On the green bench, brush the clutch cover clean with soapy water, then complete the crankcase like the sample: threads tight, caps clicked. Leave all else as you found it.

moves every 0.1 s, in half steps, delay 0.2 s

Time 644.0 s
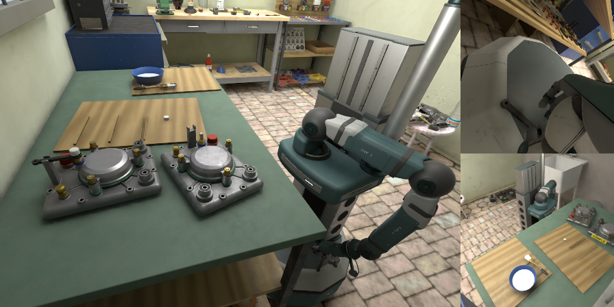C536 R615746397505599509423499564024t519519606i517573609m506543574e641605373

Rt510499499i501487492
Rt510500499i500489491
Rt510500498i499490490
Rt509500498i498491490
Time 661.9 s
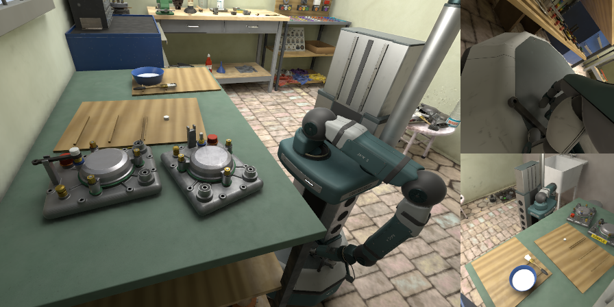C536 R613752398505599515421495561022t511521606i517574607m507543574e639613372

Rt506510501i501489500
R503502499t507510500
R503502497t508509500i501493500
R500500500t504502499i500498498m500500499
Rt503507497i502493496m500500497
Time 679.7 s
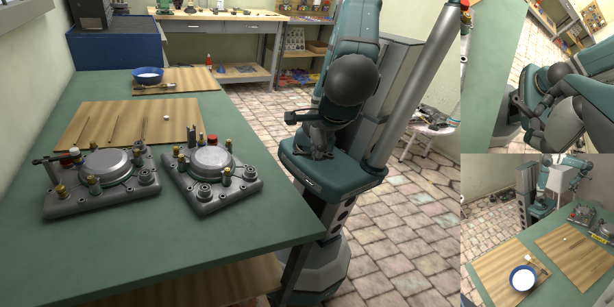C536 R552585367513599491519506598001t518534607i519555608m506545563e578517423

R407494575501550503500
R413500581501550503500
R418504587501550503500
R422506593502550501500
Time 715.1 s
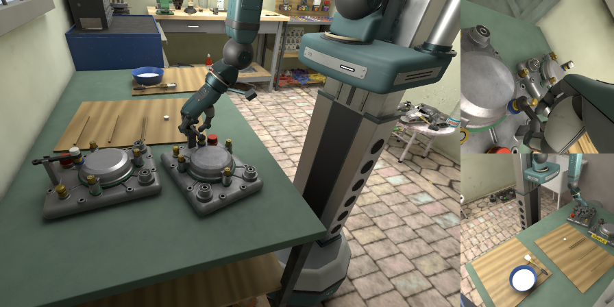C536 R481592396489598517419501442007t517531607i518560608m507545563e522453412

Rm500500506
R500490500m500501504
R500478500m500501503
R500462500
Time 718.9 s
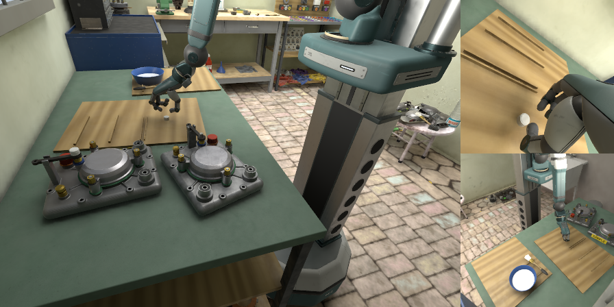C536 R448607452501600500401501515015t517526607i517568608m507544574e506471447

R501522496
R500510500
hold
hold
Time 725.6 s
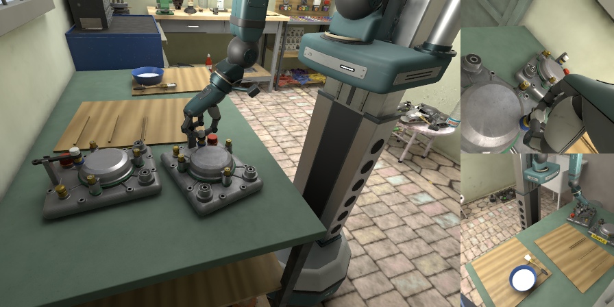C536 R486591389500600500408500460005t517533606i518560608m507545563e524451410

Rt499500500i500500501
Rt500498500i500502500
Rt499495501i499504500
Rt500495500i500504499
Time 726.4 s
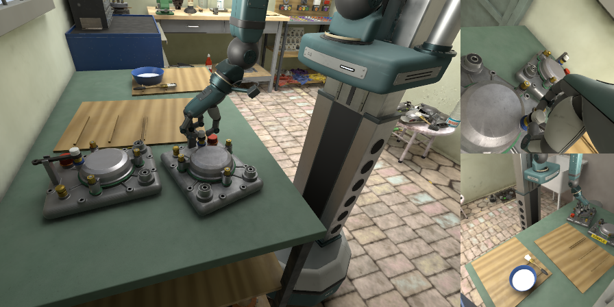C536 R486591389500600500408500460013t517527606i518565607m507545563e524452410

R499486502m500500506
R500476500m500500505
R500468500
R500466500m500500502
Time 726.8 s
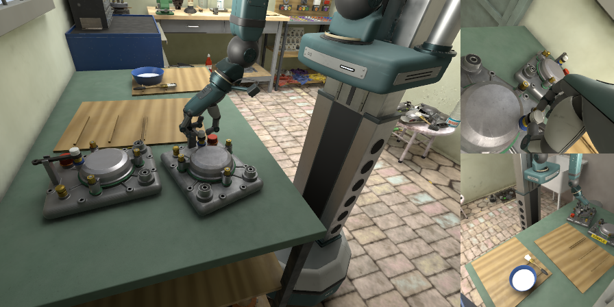C536 R486590389500600500408500460013t517527607i518566608m507544570e525451410

R500470500
R500480500
hold
R500498500
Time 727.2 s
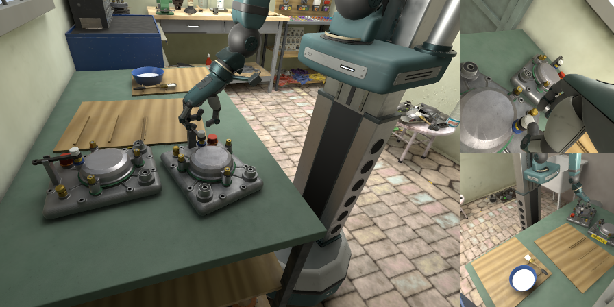C536 R486584389500600500408500460013t517527607i518566608m507544574e529445412

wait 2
Rt500500501i499502502m500500501
Rt501494509i499510511m499501512
Rt502481517i500524517m498514535
Rt501470516i504533514m499537547
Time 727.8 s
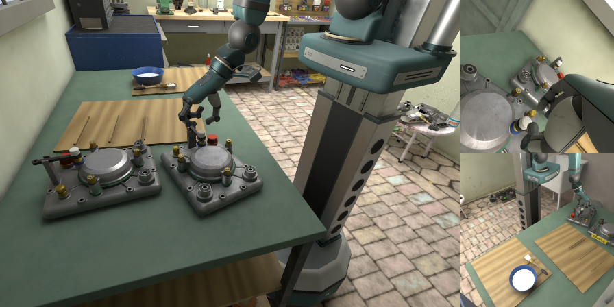C536 R486582389500600500408500460013t517527607i517566608m507544574e530444413

Rt499470508i506525506m501557537
Rt497478500i506514499m502549516
Rt497489498i504505499
Rm500511499
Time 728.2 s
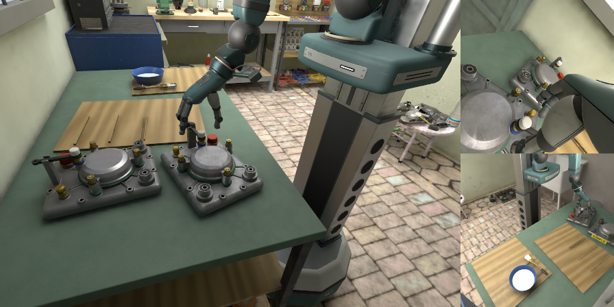C536 R486582389500600500408500460075t518499625i520601626m505577623e530444413

hold
R500498500t499505501i500495501m500495500
R503494499t500504501m500495500
R504494499t500508501i500497500m500495500
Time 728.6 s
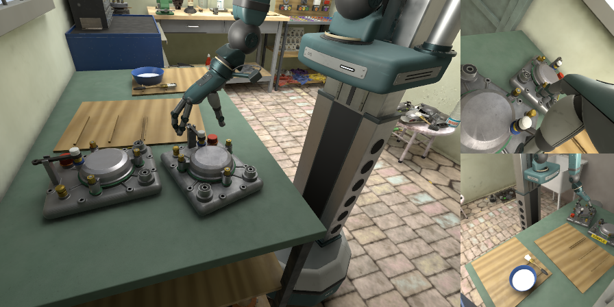C536 R486582389500600500408500460096t516488623i524604625m506606625e530444413

Rt500506500m500495500
Rt500505500i501503498m500495500
Rt500505500i501504498m500495500
Rt500506500i501509498m500495500
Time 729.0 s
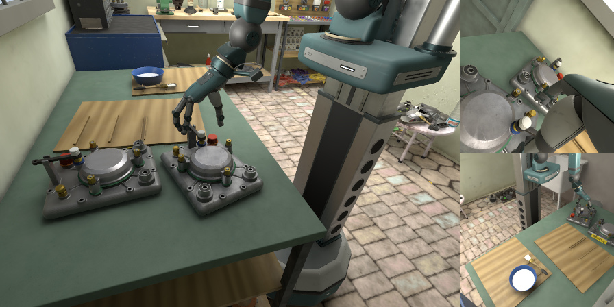C536 R486582389500600500408500460086t516496624i523595627m506599625e531444413

Rm500495500
Rt500505500m500495500
Rt500505500i500504499m500495500
Rt500505500m500495500
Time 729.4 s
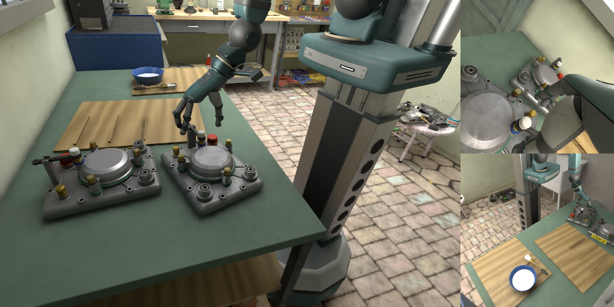C536 R486582389500600500408500460079t515502624i524600626m506593625e531444413

Rt500505500m500495500
Rt500504500m500495500
Rt500504500m500495500
Rt500504500m500495500
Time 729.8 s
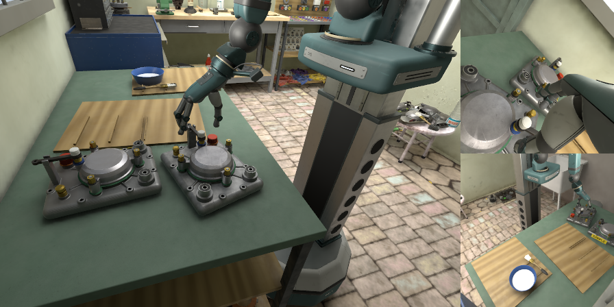C536 R486582389500600500408500460072t516508624i524604625m506587625e531444413

Rt500504500m500495500
Rm500495500
Rt499503500m500495500
Rt499498500m500495500
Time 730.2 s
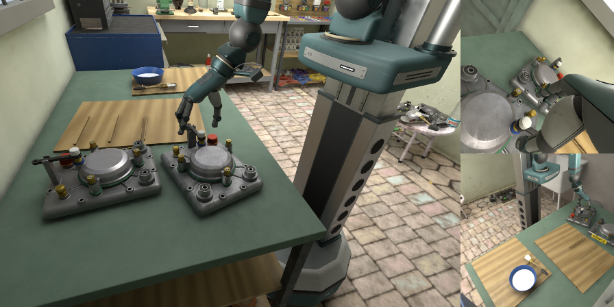C536 R486582389500600500408500460065t516512624i524604625m506581625e531444413

Rm500495500
Rt500497500m500495500
Rm500495500
Rm500495500
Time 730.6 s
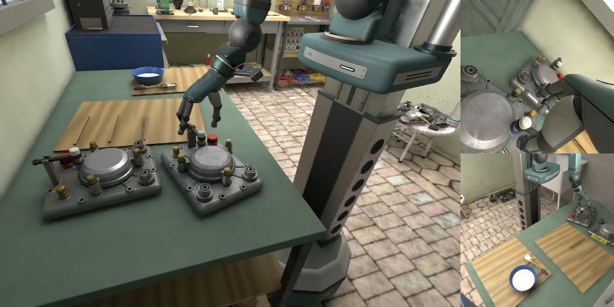C536 R486582389500600500408500460062t515513624i524604625m506574625e531444413

Rm500495500
Rm500495500
Rm500495500
Rm500495500
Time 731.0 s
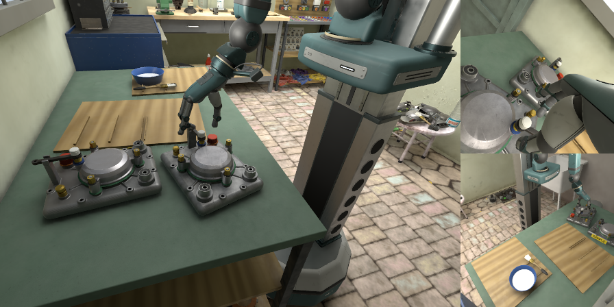C536 R486582389500600500408500460060t515511624i524604625m506568625e531444413

Rm500495500
Rm500495500
Rm500495500
Rm500495500
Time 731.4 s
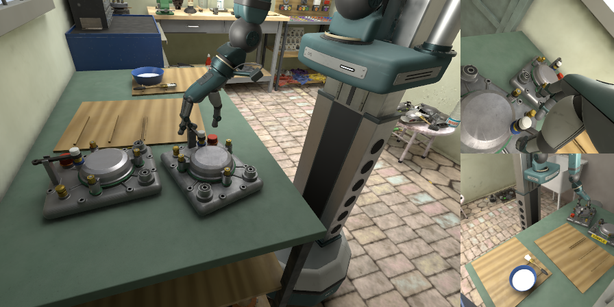C536 R486582389500600500408500460057t515511624i524604625m506562625e531444413

Rm500495500
Rm500495500
Rm500495500
Rt500505500i500498501m500499499
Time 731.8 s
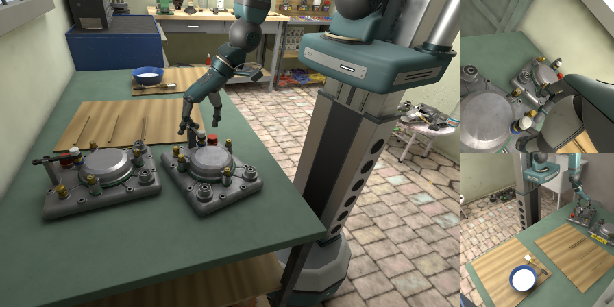C536 R486582389500600500408500460054t515511624i524604625m506556625e531444413

Rt501517498i499491502m500494496
Rt500505500i500496500m500498500
Rt500504500
Rt500501501
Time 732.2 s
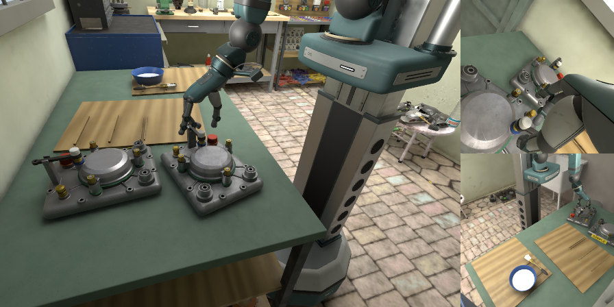C536 R486582389500600500408500460044t515517624i524600626m506551624e531444413

hold
Rt500504500i500504498
Rt500505500i500505498
Rt500505500i500509498
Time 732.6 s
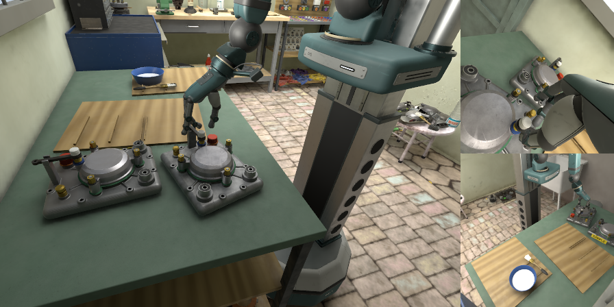C536 R486582389500600500408500460036t515522625i524595627m506550625e531444413

Rt500505500
Rt500504500
Rt499504500
Rt499504500
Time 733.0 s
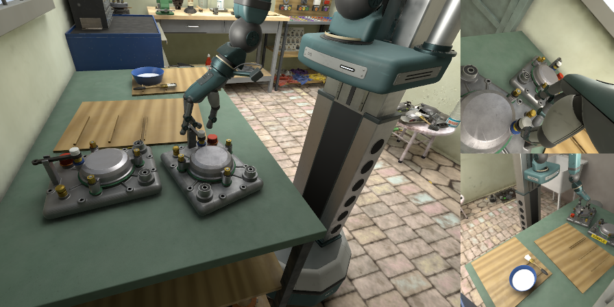C536 R486582389500600500408500460033t516527624i523600626m506550625e531444413

Rt500504500
Rt500503500
Rt500504500
Rt500504500
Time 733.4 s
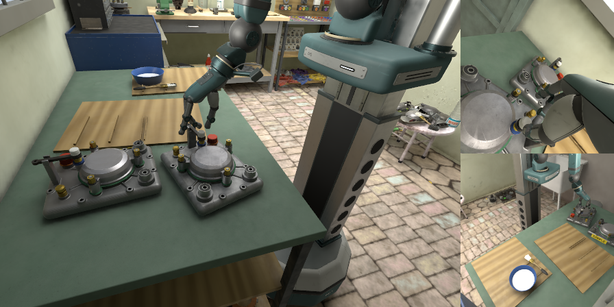C536 R486582389500600500408500460029t515532624i523602626m506550625e531444413

hold
Rt500504500
Rt500504500
hold
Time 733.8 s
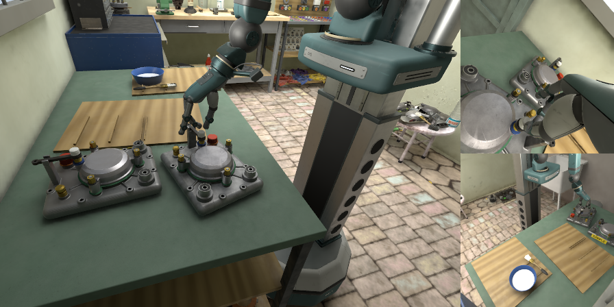C536 R486582389500600500408500460025t515536625i523602626m506550625e531444413

Rt500504500
Rt500504500
Rt501513495i500494502m500494497
Rt500503500i500499500m501500500
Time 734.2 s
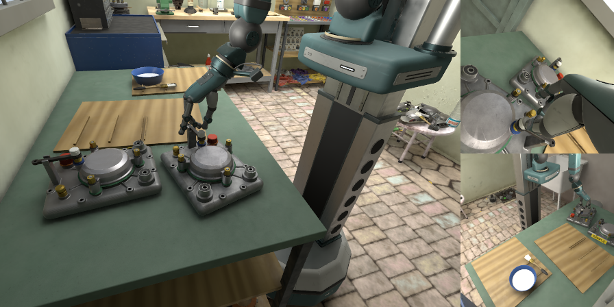C536 R486582389500600500408500460022t515540625i523602626m506550625e531444413

Ri500499499
Ri500502499
hold
Ri501503498
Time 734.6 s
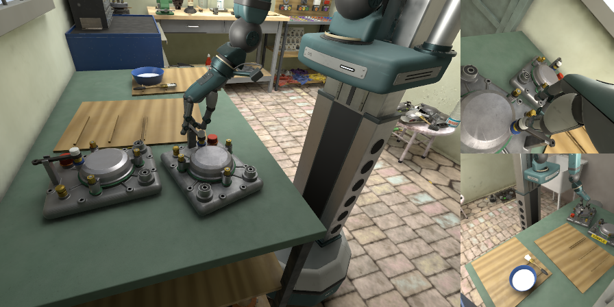C536 R486582389500600500408500460016t516543625i523597627m507551626e531444413

Ri501504498
Rt499504497i500506498m499497498
Rt499503498i500507498
hold
Rm500498499
hold
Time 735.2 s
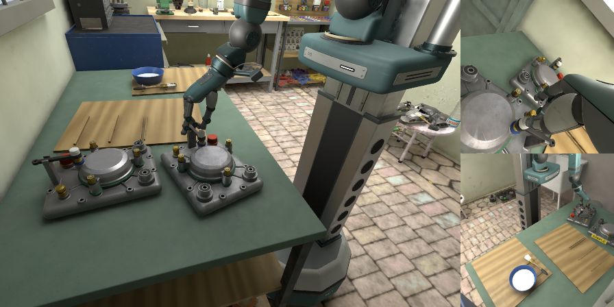C536 R486582389500600500408500460015t516544624i523597627m506551625e531444413

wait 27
Rm499499500
Rt500502499
hold
Rm500498499
Rt499504499i500501500m500497499
Rt501516493i500494501m500491495
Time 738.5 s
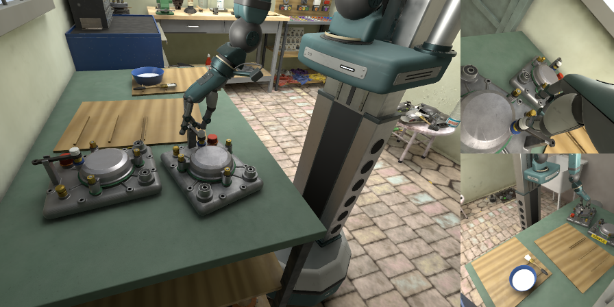C536 R486582389500600500408500460017t516544624i524600626m506551626e531444413

Rt500508497i500498500m500495497
Rt499500500i500503499m500499499
Rt497494503i500500499m500502501
Rt497494502i500498499m500502501
hold
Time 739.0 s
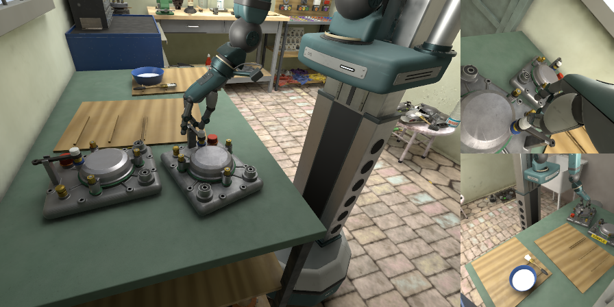C536 R486582389500600500408500460010t518549622i524598626m506549624e531444413

Ri500497500
Rt498495501i501492500m500504501
Rt498483501i500469500m500515501
hold
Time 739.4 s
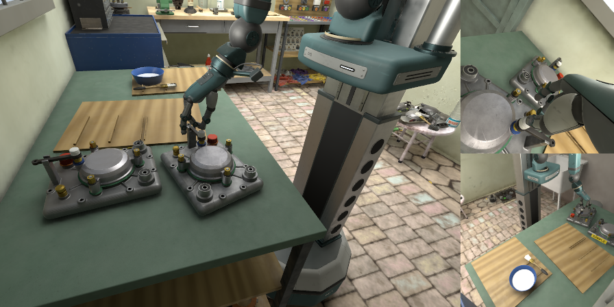C536 R486582389500600500408500460012t517546623i523596625m506549625e531444413

Rm500511500
Rt499496500i500493499m500504500
hold
hold
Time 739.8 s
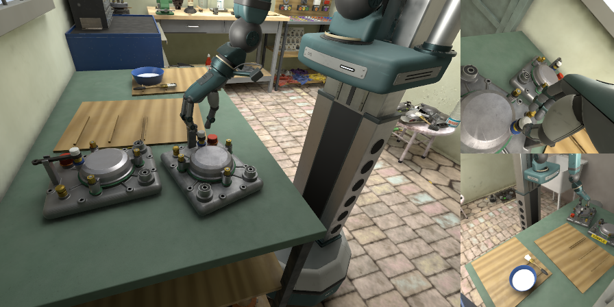C536 R486582389500600500408500460020t515530624i524566626m506563626e531444413

Rt500505500i500495500m500494500
hold
Rt500505500i500495500m500494500
Rt500504500i500495500m500494500
Rt500504500i500495500m500494500
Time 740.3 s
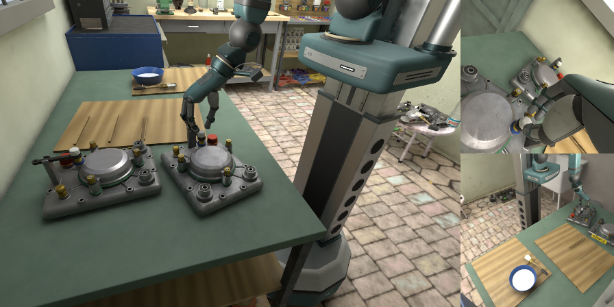C536 R486582389500600500408500460013t515533624i524561625m506560626e531444413

Rt500504500i500495500m500494499
Rt500504500i500494500m500495499
Rt500504500i500495500
Rt500505500
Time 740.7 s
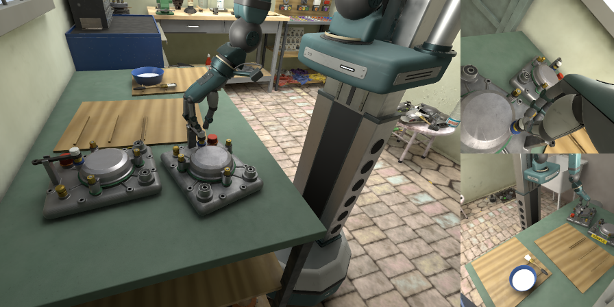C536 R486582389500600500408500460002t515537624i524555626m506554626e531444413

Rt500505498i499496499m500497499
Rt502518493i497491496m499491496
Rt502520491i497490495m499490495
Rt501511496i499494498m499495498
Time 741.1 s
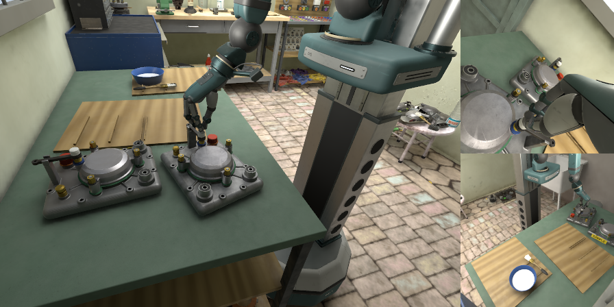C536 R486582389500600500408500460000t515541625i524551626m506551625e531444413

Rt500502500i500499500m500499500
Rt500501500m499500500
hold
Rt500502499
